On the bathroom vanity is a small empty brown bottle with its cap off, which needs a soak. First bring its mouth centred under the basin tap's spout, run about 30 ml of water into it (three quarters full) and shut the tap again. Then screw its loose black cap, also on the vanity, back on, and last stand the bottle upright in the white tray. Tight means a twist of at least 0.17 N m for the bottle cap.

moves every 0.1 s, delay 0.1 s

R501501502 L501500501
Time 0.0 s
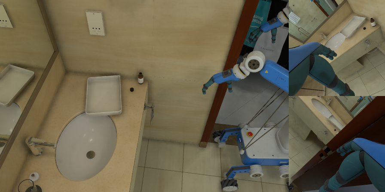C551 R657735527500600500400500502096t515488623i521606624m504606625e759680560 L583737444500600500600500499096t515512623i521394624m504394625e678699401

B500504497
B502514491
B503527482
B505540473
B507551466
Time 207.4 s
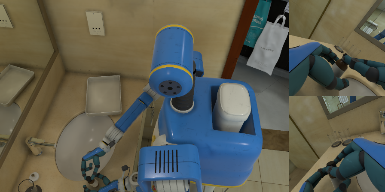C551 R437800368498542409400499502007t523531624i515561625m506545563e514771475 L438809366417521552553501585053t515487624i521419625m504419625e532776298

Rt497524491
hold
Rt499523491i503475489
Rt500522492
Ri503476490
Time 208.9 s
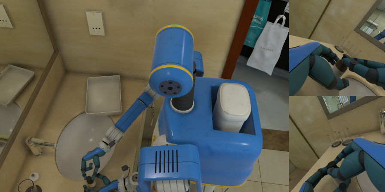C551 R437800368498542409400499502008t517531624i515562626m506545563e514772475 L438809366417521552553501585052t515487624i521420625m504419625e532776298

hold
hold
hold
hold
hold
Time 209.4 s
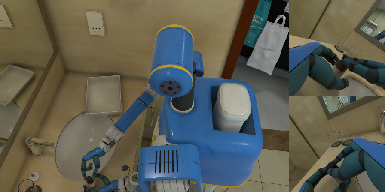C551 R437800368498542409400499502008t517531624i515562626m506545563e514772475 L438809366417521552553501585052t515487624i521420625m504419625e532776298

Rt500521492
hold
hold
Rt502524491i505475489
hold
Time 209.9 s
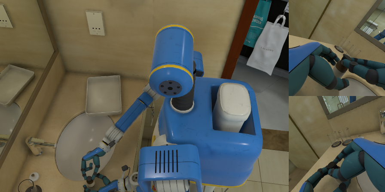C551 R437800368498542409400499502008t515530624i515561626m506545563e514772475 L438809366417521552553501585052t515487624i521420625m504419625e532776298

Rt503525491i505474489
Rt503526490i505473488
hold
hold
hold
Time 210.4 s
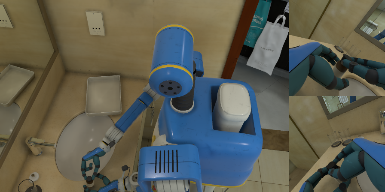C551 R437800368498542409400499502008t514530624i517561626m506545563e514772475 L438809366417521552553501585052t515487624i521420625m504419625e532776298

hold
hold
hold
Rt505525491i503474489
hold
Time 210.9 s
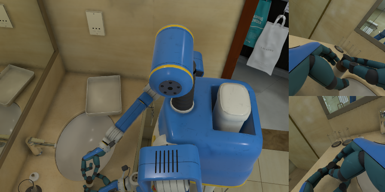C551 R437800368498542409400499502008t513531624i517561626m506545563e514772475 L438809366417521552553501585052t515487624i521420625m504419625e532776298

hold
hold
Rt504524492i504476490
hold
hold
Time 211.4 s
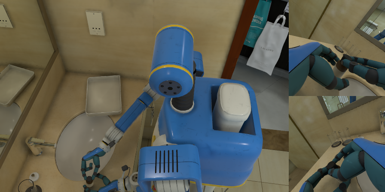C551 R437800368498542409400499502007t514531624i524560626m506545563e514772475 L438809366417521552553501585052t515487624i521420625m504419625e532776298

Rt508520493i492477489
Rt512518494
Rt515516494i492478489
Ri500481492
Rt504520493i503484494
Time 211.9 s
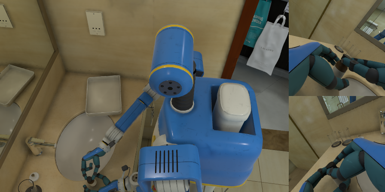C551 R437800368498542409400499502008t521529625i516559625m506545563e514771475 L438809366417521552553501585052t515487624i521420625m504419625e532776298

Rt498522493i503484494
Rt496523492i504480492
Rt496525491i504477490
Ri504476490
Ri501475489
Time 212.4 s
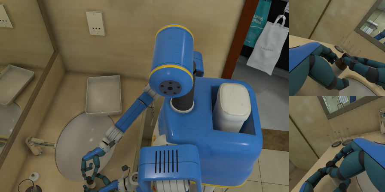C551 R437800368498542409400499502007t518531624i522561626m506545563e514772475 L438809366417521552553501585052t515487624i521420625m504419625e532776298

Rt504524491i498474488
Rt506523491i503476489
Ri503477490
Rt503522492
Rt500524491
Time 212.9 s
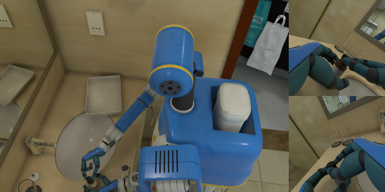C551 R437800368498542409400499502007t520531624i515561625m506545563e514772475 L438809366417521552553501585052t515487624i521420625m504419625e532776298

Ri505476490
hold
hold
hold
hold
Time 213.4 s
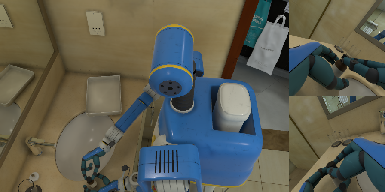C551 R437800368498542409400499502007t519531624i515561625m506545563e514772475 L438809366417521552553501585052t515487624i521420625m504419625e532776298

hold
Rt499524491
hold
hold
hold
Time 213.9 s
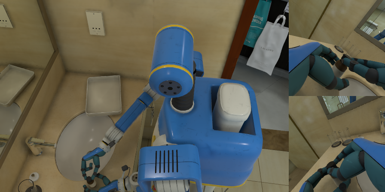C551 R437800368498542409400499502007t517531624i515561625m506545563e514772475 L438809366417521552553501585052t515487624i521420625m504419625e532776298

Rt500522492
hold
hold
hold
hold
